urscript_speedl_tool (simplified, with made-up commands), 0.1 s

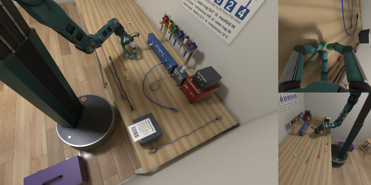R 17 647 744, 48 64 -60, -47 -39 -79, 16, tips 0 -18 150, 13 8 150, -13 8 150. Base. Camera 1432, 8 84 54, 100 -9 0

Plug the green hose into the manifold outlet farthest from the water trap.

speedl(in_tool([-0.008, -0.007, 0.022, 0.00, 0.00, 0.00]), a=5)
rq_move(230)
set_thumb([0.000, -0.043, 0.027])
set_index([0.052, 0.027, 0.040])
set_middle([-0.056, 0.036, 0.040])
set_base([0.000, 0.000, 0.00])
